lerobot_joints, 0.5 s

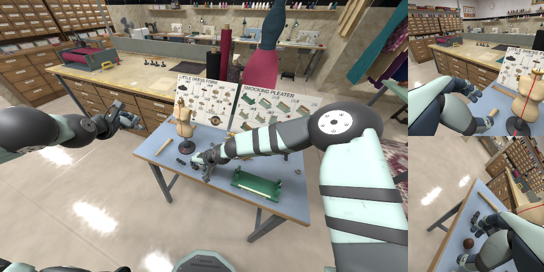R joints 125 3 40 106 10 4 -44, 469 59 78, 0 0 -100, 56 83 0, 41, tips 13 12 104, 20 66 105, 5 67 105, -8 34 55. L joints 170 60 39 133 62 11 35, 484 263 317, 51 -50 -70, -71 -71 -1, 35, tips 12 -16 104, 20 -63 105, 5 -64 105, -9 -34 55. Torso joints 733. Base. Head 5 44. Camera 136 8 620, 71 6 -70, 8 -100 0
{"right_j1.pos": 124.9, "right_j2.pos": 3.3, "right_j3.pos": 40.4, "right_j4.pos": 105.8, "right_j5.pos": 9.9, "right_j6.pos": 3.6, "right_j7.pos": -44.1, "right_grip.pos": 51, "right_thumb_x.pos": 12.6, "right_thumb_y.pos": 12.4, "right_thumb_z.pos": 104.3, "right_index_x.pos": 19.8, "right_index_y.pos": 66.3, "right_index_z.pos": 105.4, "right_middle_x.pos": 5.4, "right_middle_y.pos": 66.6, "right_middle_z.pos": 105.1, "right_ring_x.pos": -8.4, "right_ring_y.pos": 33.6, "right_ring_z.pos": 55.3, "left_j1.pos": 170.1, "left_j2.pos": 60.3, "left_j3.pos": 39.4, "left_j4.pos": 132.8, "left_j5.pos": 61.5, "left_j6.pos": 11.2, "left_j7.pos": 34.8, "left_grip.pos": 44, "left_thumb_x.pos": 12.3, "left_thumb_y.pos": -15.6, "left_thumb_z.pos": 104.0, "left_index_x.pos": 20.3, "left_index_y.pos": -63.3, "left_index_z.pos": 104.9, "left_middle_x.pos": 5.3, "left_middle_y.pos": -63.8, "left_middle_z.pos": 104.7, "left_ring_x.pos": -8.8, "left_ring_y.pos": -34.0, "left_ring_z.pos": 55.2, "t1.pos": 733.0, "forward.pos": 0.0, "left.pos": 0.0, "turn_left.pos": 0.0, "pan.pos": 4.6, "tilt.pos": 44.3}

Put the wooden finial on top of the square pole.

{"right_j1.pos": 117.7, "right_j2.pos": -0.6, "right_j3.pos": 38.5, "right_j4.pos": 92.9, "right_j5.pos": 8.0, "right_j6.pos": -0.9, "right_j7.pos": -46.7, "right_grip.pos": 52, "right_thumb_x.pos": 12.8, "right_thumb_y.pos": 12.2, "right_thumb_z.pos": 104.3, "right_index_x.pos": 19.8, "right_index_y.pos": 66.1, "right_index_z.pos": 105.4, "right_middle_x.pos": 4.6, "right_middle_y.pos": 66.5, "right_middle_z.pos": 104.9, "right_ring_x.pos": -7.7, "right_ring_y.pos": 33.6, "right_ring_z.pos": 55.4, "left_j1.pos": 170.0, "left_j2.pos": 60.3, "left_j3.pos": 39.3, "left_j4.pos": 132.8, "left_j5.pos": 61.4, "left_j6.pos": 11.3, "left_j7.pos": 34.8, "left_grip.pos": 44, "left_thumb_x.pos": 12.4, "left_thumb_y.pos": -16.3, "left_thumb_z.pos": 104.0, "left_index_x.pos": 20.3, "left_index_y.pos": -63.4, "left_index_z.pos": 104.9, "left_middle_x.pos": 5.3, "left_middle_y.pos": -63.9, "left_middle_z.pos": 104.7, "left_ring_x.pos": -8.8, "left_ring_y.pos": -34.0, "left_ring_z.pos": 55.3, "t1.pos": 733.0, "forward.pos": 0.0, "left.pos": 0.0, "turn_left.pos": 0.0, "pan.pos": 4.5, "tilt.pos": 44.3}
